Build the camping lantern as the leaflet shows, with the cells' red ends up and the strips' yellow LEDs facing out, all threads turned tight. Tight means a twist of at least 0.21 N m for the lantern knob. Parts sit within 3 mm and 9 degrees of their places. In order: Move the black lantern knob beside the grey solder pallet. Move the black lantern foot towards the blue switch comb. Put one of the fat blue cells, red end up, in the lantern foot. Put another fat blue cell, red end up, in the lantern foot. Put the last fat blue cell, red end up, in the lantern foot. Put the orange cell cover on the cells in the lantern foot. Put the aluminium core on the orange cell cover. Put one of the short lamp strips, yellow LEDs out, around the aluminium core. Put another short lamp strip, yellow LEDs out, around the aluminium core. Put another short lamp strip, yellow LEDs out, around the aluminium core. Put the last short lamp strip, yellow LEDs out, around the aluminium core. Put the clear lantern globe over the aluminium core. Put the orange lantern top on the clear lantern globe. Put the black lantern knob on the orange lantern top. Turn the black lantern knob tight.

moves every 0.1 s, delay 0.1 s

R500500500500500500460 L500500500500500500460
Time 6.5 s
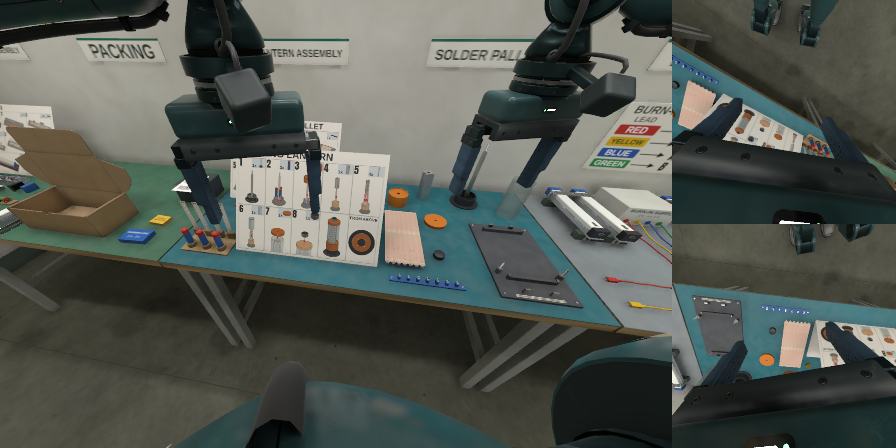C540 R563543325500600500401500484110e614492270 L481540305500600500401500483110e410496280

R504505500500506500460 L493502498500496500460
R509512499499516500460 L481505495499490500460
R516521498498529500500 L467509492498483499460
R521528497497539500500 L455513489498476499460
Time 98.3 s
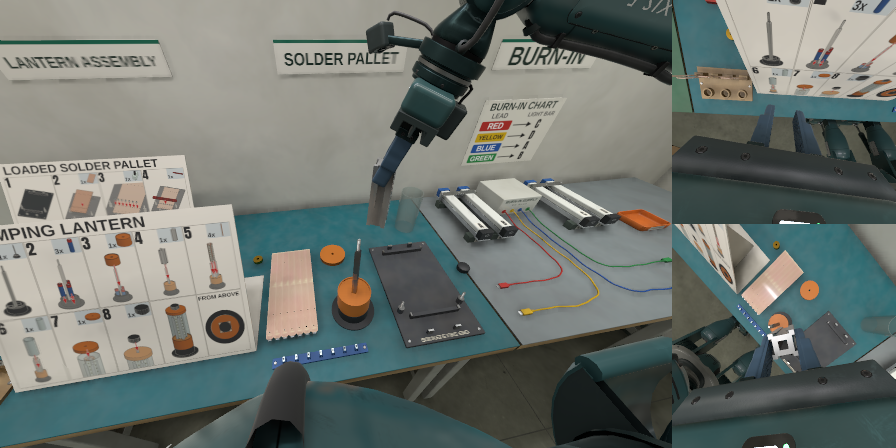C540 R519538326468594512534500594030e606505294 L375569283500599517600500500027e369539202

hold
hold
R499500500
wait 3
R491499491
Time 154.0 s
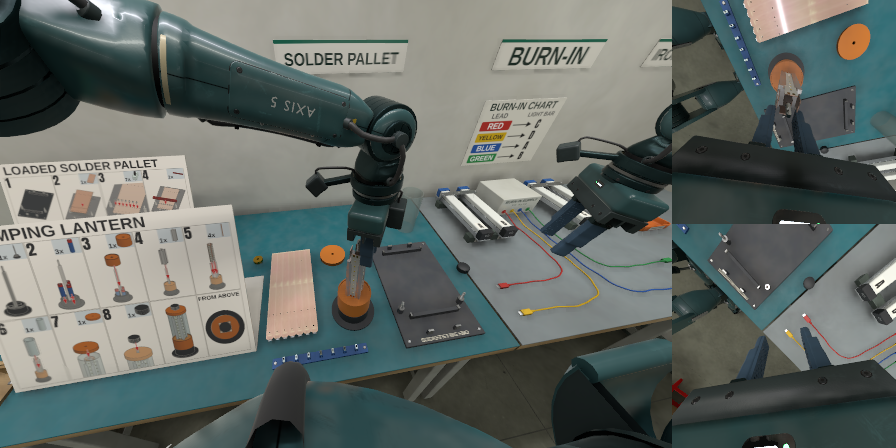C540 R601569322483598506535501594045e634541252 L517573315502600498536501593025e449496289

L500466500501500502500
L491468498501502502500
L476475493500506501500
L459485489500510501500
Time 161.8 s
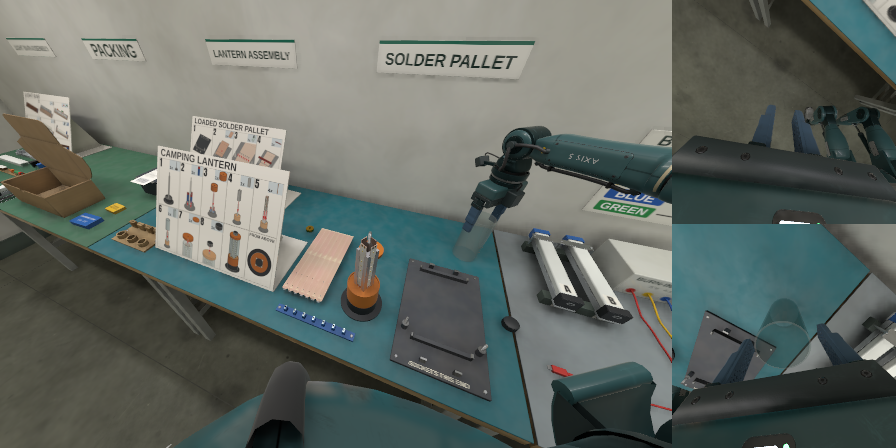C540 R598594362500600500591500541088e618529290 L375570283500598517600500500025e369547205

hold
hold
hold
hold
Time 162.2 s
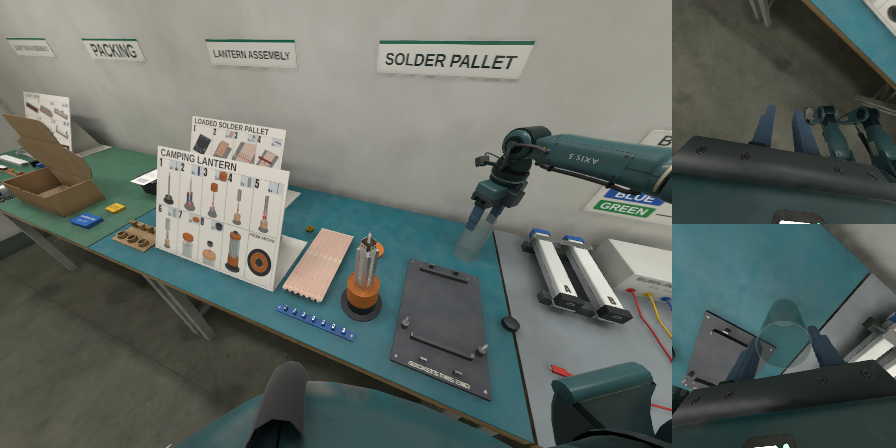C540 R598594362500600500591500541064e618529290 L375570283500598517600500500025e369547205

hold
R500493500500500500496
R500481500
R492469496
R479462488499500500500e501486495
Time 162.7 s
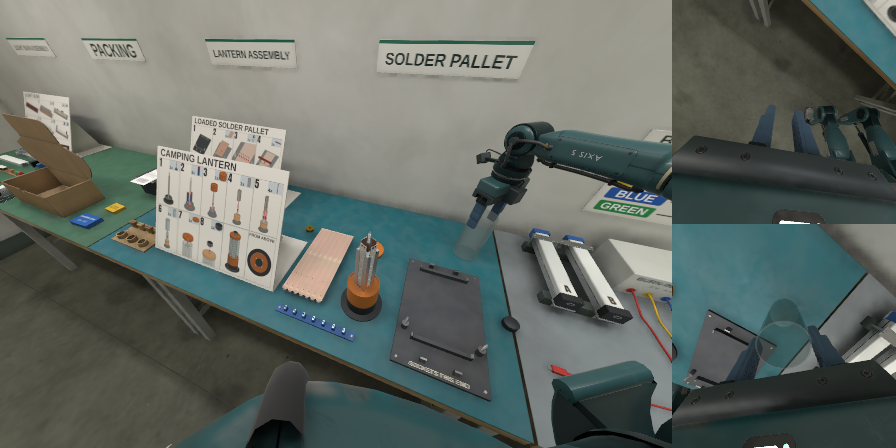C540 R598590362500600500591500541064e618528290 L375570283500598517600500500025e369547205

R465460481e500484496
R456462477e499486497
R452464475e497487500
R451465474e494484502
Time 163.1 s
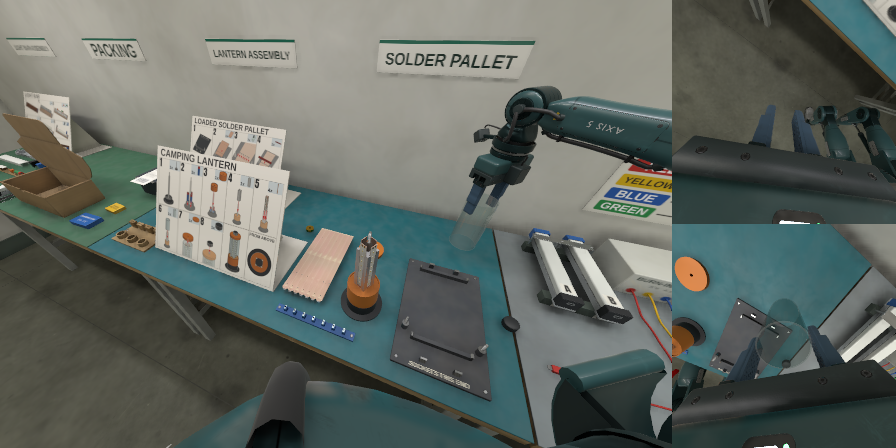C540 R585574356500600500592500540064e618522288 L375569283500598517600500500025e369547205

R451465473
R451465473
R451464474
R450465474
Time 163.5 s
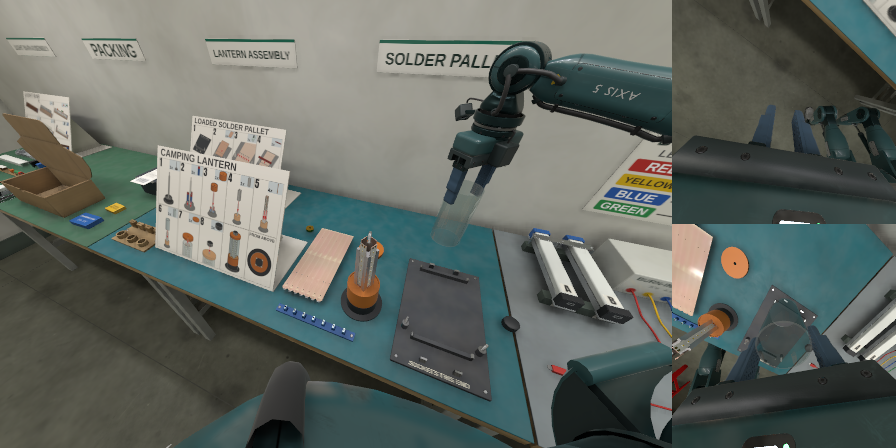C540 R565559345500600500592500540064e615515289 L375569283500598517600500500025e369547205

R451465474
R451465474499499500500e474472510
R451465474
R451465474
